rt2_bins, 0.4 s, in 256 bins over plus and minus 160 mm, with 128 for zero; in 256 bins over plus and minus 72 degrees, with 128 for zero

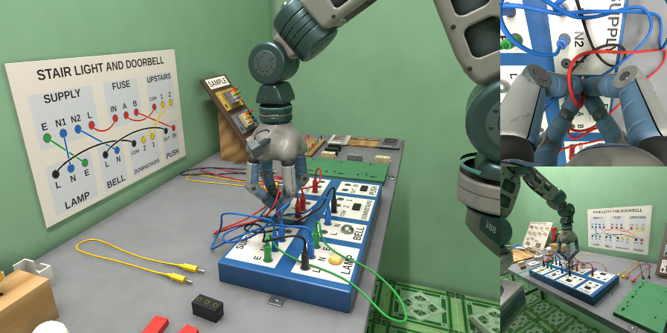R 492 -188 91, 0 0 -100, 18 -98 0, 4, tips 0 -13 152, 11 0 152, 0 11 152, -12 0 153. Base. Camera 651 449 396, -16 -93 -33, -98 18 -5

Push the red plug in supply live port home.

0 123 145 131 128 128 128 255 128 128 128 128 128 128 128 128 128 128 128 128 128 128 128
